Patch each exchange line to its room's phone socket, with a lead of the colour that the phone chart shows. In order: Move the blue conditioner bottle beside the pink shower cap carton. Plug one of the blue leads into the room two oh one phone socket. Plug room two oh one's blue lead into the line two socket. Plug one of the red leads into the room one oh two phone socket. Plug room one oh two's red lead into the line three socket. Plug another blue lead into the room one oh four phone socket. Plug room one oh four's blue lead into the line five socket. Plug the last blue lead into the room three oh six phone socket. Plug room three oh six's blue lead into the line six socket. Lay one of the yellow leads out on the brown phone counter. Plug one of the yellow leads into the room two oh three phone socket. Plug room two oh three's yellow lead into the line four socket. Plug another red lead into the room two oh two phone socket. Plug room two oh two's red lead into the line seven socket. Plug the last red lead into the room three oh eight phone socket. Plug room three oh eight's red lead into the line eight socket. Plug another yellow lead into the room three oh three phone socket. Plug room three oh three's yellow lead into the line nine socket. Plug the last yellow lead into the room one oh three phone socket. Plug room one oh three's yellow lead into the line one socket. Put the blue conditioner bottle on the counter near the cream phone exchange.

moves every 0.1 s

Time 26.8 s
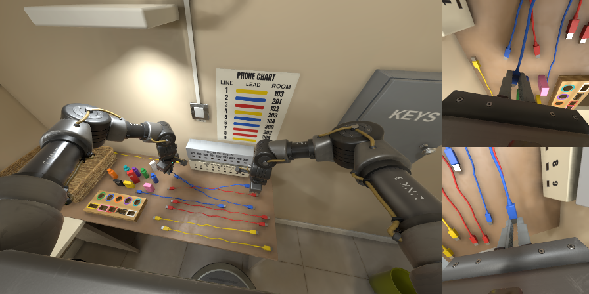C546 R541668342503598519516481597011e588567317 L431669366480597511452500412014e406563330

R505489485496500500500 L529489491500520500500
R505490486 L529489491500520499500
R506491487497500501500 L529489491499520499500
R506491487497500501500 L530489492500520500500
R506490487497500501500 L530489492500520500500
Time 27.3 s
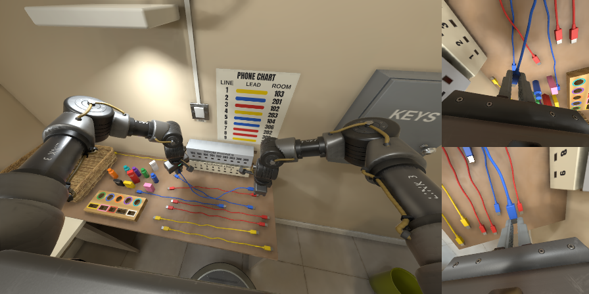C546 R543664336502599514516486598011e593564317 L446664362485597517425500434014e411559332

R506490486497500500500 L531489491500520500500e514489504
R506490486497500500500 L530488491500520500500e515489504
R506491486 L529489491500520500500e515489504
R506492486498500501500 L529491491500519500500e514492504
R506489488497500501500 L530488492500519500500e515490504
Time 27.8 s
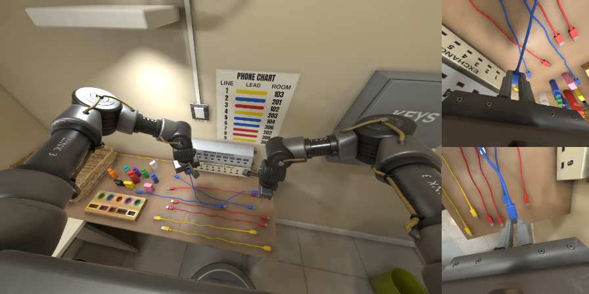C546 R546660330502599511516489598011e598561315 L459659358491597521408500460014e418554334

R506490487 L530489491499519500500e516491503
R506490487497500500500 L530489491499520500500
R505491486497500500500 L529489491500520500500
R505490486497500500500 L530489491500520499500
R506490486497500501500 L531491495500520499500
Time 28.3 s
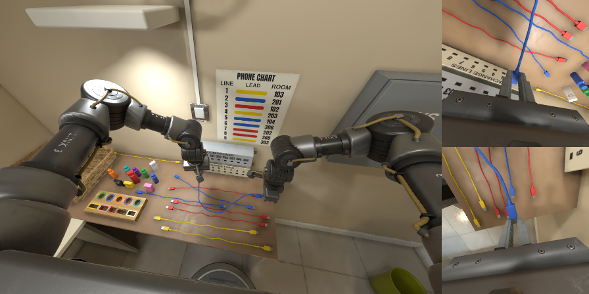C546 R549654322501600505516494599011e602558314 L475654354500597522400500497014e426550335

R506490486497500501500 L531495503500519500500
R506491487497500501500 L528504520500515500500
R506491488497500500500 L523512533500511500500
R505492489 L514514534
R504493490498500500500 L506510524
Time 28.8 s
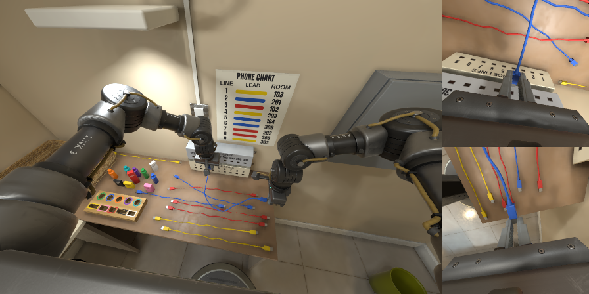C546 R552650316500600501516499599011e606555312 L486657365504598522401500517014e435553336

R502495493 L501505512
hold
L500500500
hold
hold
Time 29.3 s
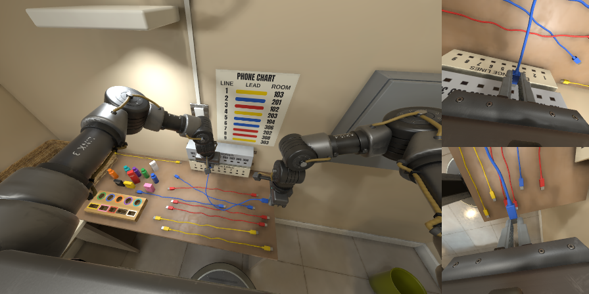C546 R553649315500600500516500599011e607554312 L487658367504597522401500516014e436555336

hold
hold
L500499505
L501499510e506498501
Re500497501 L502500512
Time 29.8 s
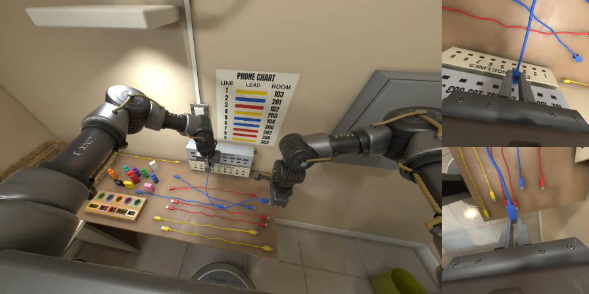C546 R553649315500600500516500599011e607554312 L487658369504597522401500516014e437554336

L502500512500501500500
L501500512
L501500510
L502500509
L502500508
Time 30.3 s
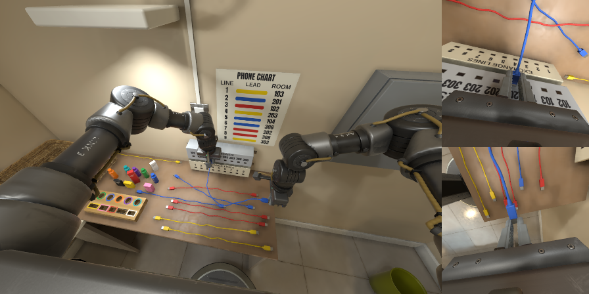C546 R553649315500600500516500599011e607553312 L488658374504598522402500517014e440554337

L501500506
L501500505
hold
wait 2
L501500507
L502500510
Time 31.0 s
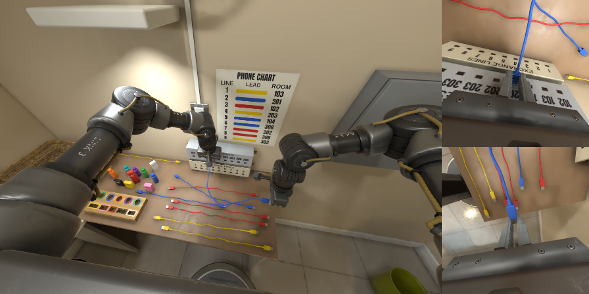C546 R553649315500600500516500599011e607553313 L488658375504598521402500517014e441555337

L502500513
L502500514
hold
hold
L501500508
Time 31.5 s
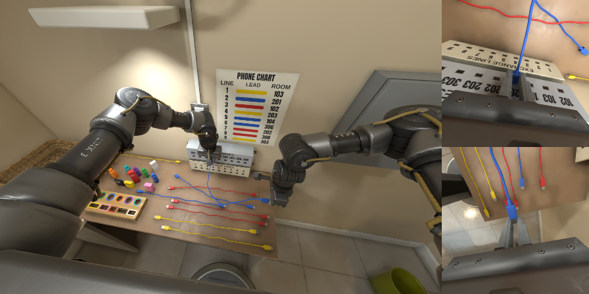C546 R553648316500600501516499599011e607553313 L488658377504598520401500517014e442555337

L500500504
L500500501
L499500498
L499500497
hold
